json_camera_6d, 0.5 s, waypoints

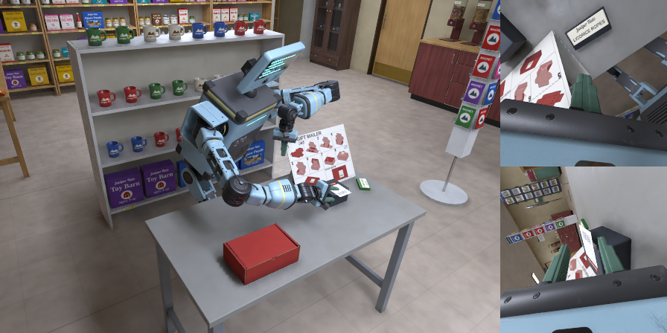R 386 127 1653, 78 7 62, -32 90 30, 45. L 163 -65 1745, -4 87 48, -95 -18 24, 0. Base. Camera 1014, 4 -87 -49
{"right": {"position": [0.386, 0.127, 1.653], "rotation": [0.539, 0.429, -0.725, -0.318, 0.901, 0.296], "gripper": 0.045}, "left": {"position": [0.163, -0.065, 1.745], "rotation": [-0.299, 0.452, -0.841, -0.953, -0.180, 0.242], "gripper": 0.000}, "base": [0.000, 0.000, 0.000]}

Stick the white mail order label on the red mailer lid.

{"right": {"position": [0.427, 0.136, 1.697], "rotation": [0.536, 0.429, -0.727, -0.252, 0.903, 0.347], "gripper": 0.045}, "left": {"position": [0.164, -0.065, 1.745], "rotation": [-0.301, 0.447, -0.842, -0.953, -0.182, 0.243], "gripper": 0.000}, "base": [0.000, 0.000, 0.000]}
